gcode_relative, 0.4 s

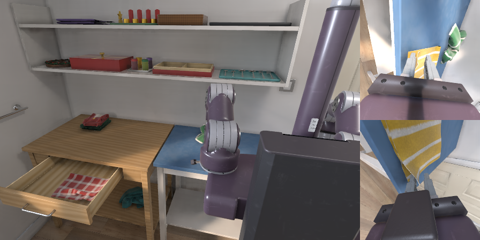R 429 -265 838, 76 -15 -63, 65 8 76, 23. L 419 238 831, 75 10 -65, 66 -4 75, 25. Base. Camera -523 194 1537, 88 20 -42, 23 -97 1

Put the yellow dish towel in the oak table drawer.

T1 G91 G1 X-30.5 Y-5.0 Z15.1 A-0.6 B2.6 C-1.0 S33.0
T2 G91 G1 X-29.3 Y4.5 Z15.5 A1.0 B2.5 C0.9 S32.5
